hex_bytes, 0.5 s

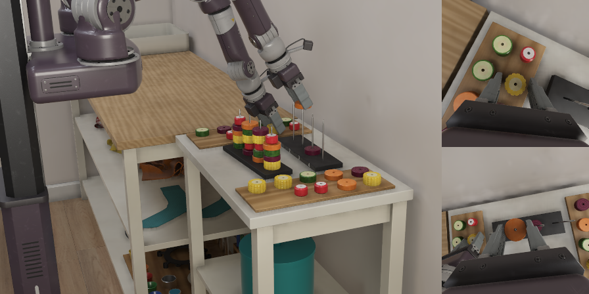R 205 490 1771, 48 86 16, 32 0 -95, 45. L 137 610 1933, 43 86 27, 54 -1 -84, 56. Base. Camera 638, -1 33 94, 100 4 0

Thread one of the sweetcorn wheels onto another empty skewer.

6EC8029E28008008008C57ED8048167FD8117FB78C800800800
